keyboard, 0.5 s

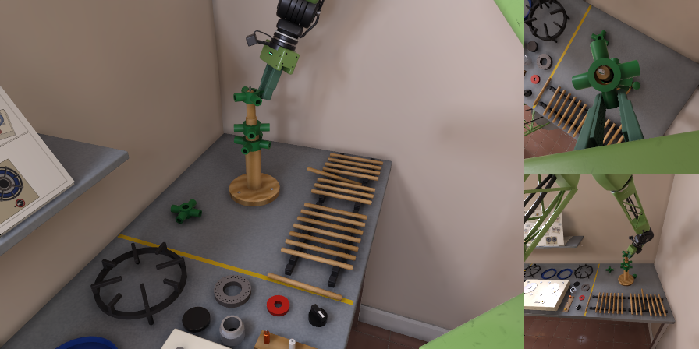R -9 400 989, -38 91 -16, -40 0 92, 21. Base. Camera 688, -1 54 84, 100 3 0

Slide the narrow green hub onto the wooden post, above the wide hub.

> a1 f9 s1 i1 l3 x21
